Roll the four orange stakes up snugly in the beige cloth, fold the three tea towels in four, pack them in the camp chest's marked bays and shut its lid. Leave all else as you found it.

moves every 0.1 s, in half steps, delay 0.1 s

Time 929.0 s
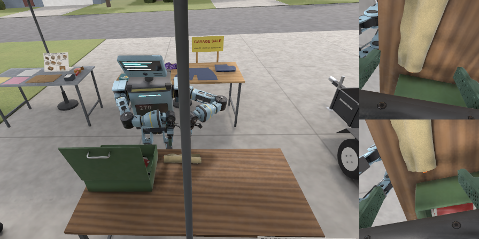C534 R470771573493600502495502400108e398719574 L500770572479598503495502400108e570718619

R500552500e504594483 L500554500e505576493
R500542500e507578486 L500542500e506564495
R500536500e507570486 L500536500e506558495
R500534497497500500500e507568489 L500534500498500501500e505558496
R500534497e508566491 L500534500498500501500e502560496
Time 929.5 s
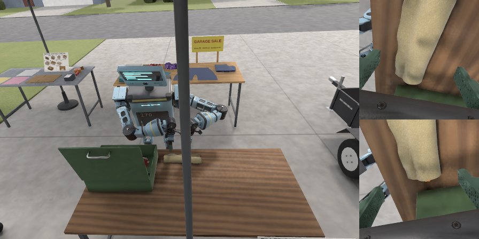C534 R470785573493600503495502400108e399747570 L500785572479598503495502400108e572740617

R500528497497500500500e510562494 L500530497497500500500e500558494
R500520497497500500500e512556495 L500520497497500500500e501554492
R500506500497500500500e510538499 L499506498e499538493
L499498498e499514496
Le500498500
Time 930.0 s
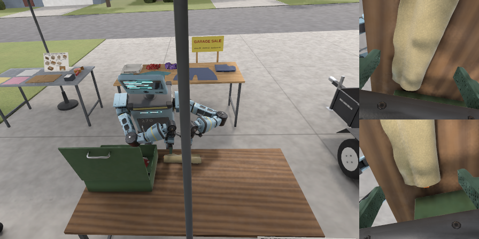C534 R470789573493600500495500400108e402759569 L500788571479598501495500400108e572751615

R500504500 L500502500500500500500
hold
R500504500500500500488 L500504500500500500488
R499510498 L500510500
R500518497e493498495 L500518497
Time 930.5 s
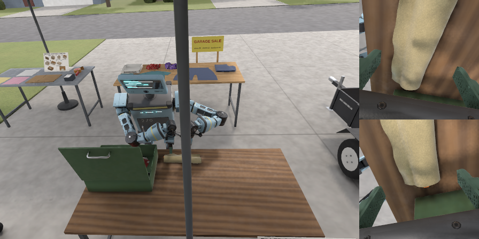C534 R470790572493600500495500400096e401759569 L500789571479598501495500400096e572751616

R500528494e491490492 L500530494
R499538493e488488489 L499540493
R499542493e487488490 L501542492
R500542494e491488492 L501542492
R500540494e493488492 L501542492
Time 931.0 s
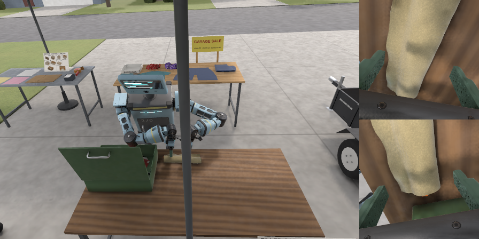C534 R470799571493600500495500400096e399756566 L500799569479598501495500400096e571754616

R498542494e495500497 L499542493
R500532494 L499534493
R500524497500500500500 L500524494
R500514500 L500514497
hold
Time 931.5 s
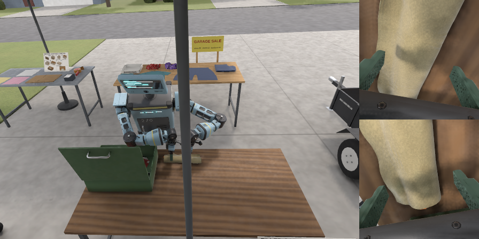C534 R470807570493600500495500400096e398757566 L500807567479598501495500400096e570758617

hold
R500502500
R500506500 L500504500
R500508500 L500508500
R500510500 L500512500
R500512500 L500512500
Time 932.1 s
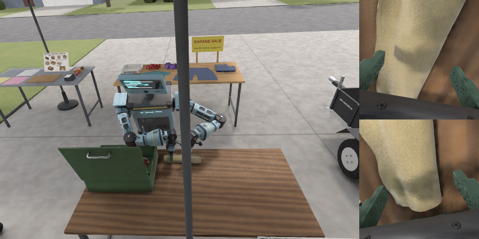C534 R470808570493600500495500400096e398758567 L500808567479598501495500400096e570758617

R500512500 L498512501
R502510499 L498512501
R500510500 L500512500
R500512500 L500510500
R500512500 L500510500
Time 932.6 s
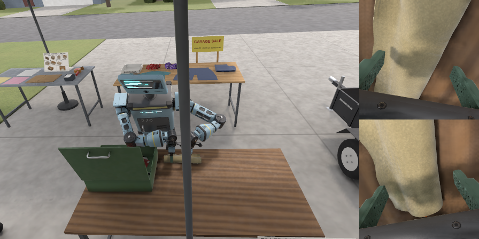C534 R470812569493600500495500400096e398759567 L500811567479598501495500400096e570759617

R500512500 L500512500
R500512500 L500512500
R500510500 L500510500
R500510500 L500510500
R500512500 L500512500
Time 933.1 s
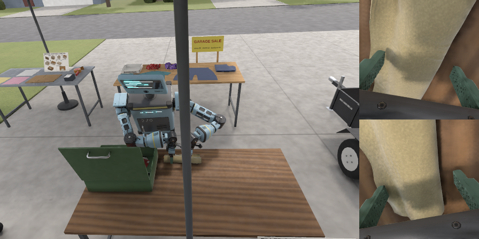C534 R470814570493600500495500400096e397760568 L500814567479598501495500400096e569760617

R500512500 L500512500
R500510500 L500512500
R500510500 L501512502
R500512500 L501510502
R500512500 L500510500
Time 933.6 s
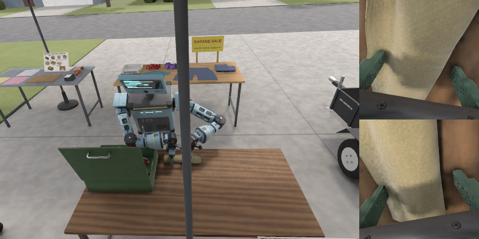C534 R470818569493600500495500400096e397762568 L500817567479598501496500400096e569761618

R500500500 L500500500
hold
hold
hold
hold
hold
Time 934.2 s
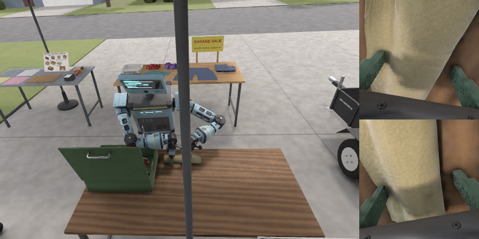C534 R470818569493600500495500400096e397762568 L500817567479598501495500400096e569761618

hold
R500502500
R500504500
R500506500
R501506502
R501506502
R500500500
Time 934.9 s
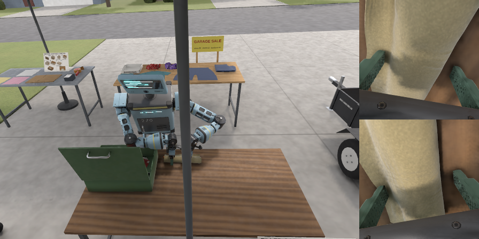C534 R470819569493600500495500400096e397763569 L500817567479598501495500400096e569761618

hold
hold
hold
hold
hold
R500500500500500500493 L500500500500500500493
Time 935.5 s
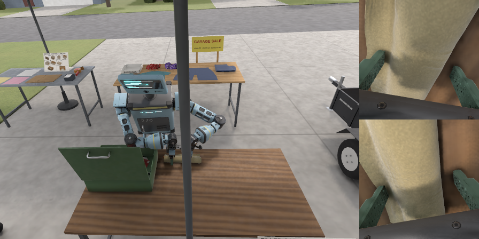C534 R470819570493600500495500400096e397763569 L500817567479598501495500400096e569761618

hold
R500500500500500500493 L500500500500500500493
L500500500500500500493
R500500500500500500493
L500500500500500500493
